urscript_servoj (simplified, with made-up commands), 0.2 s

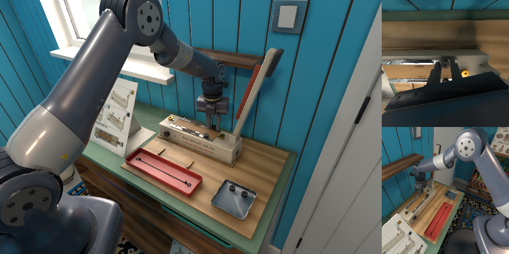R joints 39 60 62 0 55 -22, 516 -364 104, 4 -3 -100, -30 -95 1, 24. Torso joints 584. Base. Camera -168 -311 600, 81 4 -59, 1 -100 -6
servoj([0.6756, 1.0531, 1.0740, 0.0078, 0.9622, -0.3787])
rq_move(199)
set_torso([0.584])
set_base([0.000, 0.000, 0.0000])

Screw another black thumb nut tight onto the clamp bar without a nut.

servoj([0.6762, 1.0504, 1.0785, 0.0057, 0.9570, -0.8500])
set_base([0.000, 0.000, -0.0001])
